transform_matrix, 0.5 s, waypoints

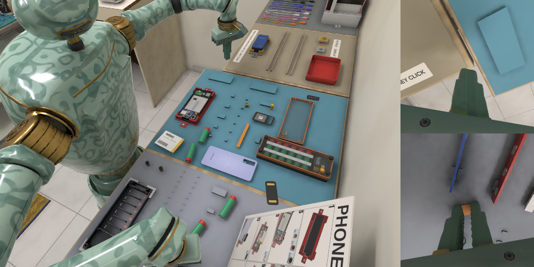R 444 -394 13, 0 0 -100, -97 -23 0, 11. L 485 358 71, 0 1 -100, -83 -56 -1, 0. Base. Camera 560 -485 610, -17 61 -77, 98 16 -9
right matrix: 0.234 -0.972 -0.001 0.444 -0.972 -0.234 0.003 -0.394 -0.003 0.001 -1.000 0.013; gripper: 0.011
left matrix: 0.556 -0.831 0.002 0.485 -0.831 -0.556 0.010 0.358 -0.007 -0.007 -1.000 0.071; gripper: 0.000
base: 0.000 0.000 0.000

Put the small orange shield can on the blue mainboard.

right matrix: 0.260 -0.966 0.001 0.451 -0.966 -0.260 0.003 -0.359 -0.003 -0.002 -1.000 0.055; gripper: 0.009
